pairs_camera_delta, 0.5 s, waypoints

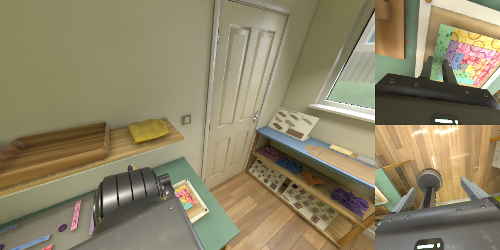R 493 414 65, 0 88 47, 49 41 -77, 110. L -130 487 770, 0 88 48, 87 -24 44, 25. Base. Head 61 28. Camera 850, 0 -88 -47

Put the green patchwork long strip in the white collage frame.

R: position x=+0 y=+0 z=+0 rotation rx=+0.0 ry=+0.0 rz=-0.1 | L: position x=+0 y=+13 z=+8 rotation rx=-0.5 ry=-0.1 rz=+0.2 grip=-7 | base forward=+0 left=+0 turn_left=+0.0 | head pan=-0.1 tilt=+0.1
